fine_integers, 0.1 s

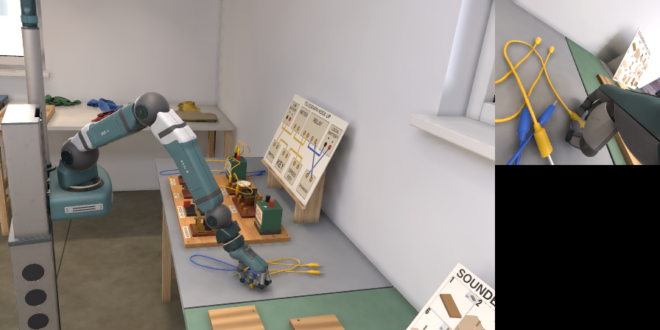R 491 -466 -4, 4 -1 -100, 64 -77 3, 2, tips 18 34 106, 18 58 107, 6 44 69. Base. Camera -1 -1443 755, 39 86 -33, 92 -39 7
49059,-46583,-442,29393,10550,510,249,1847,3352,10555,1841,5824,10699,641,4377,6918,0,0,0

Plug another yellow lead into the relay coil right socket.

49201,-46909,-446,27909,12749,-1165,169,1819,3366,10551,1840,5756,10667,638,4396,6887,12,0,2
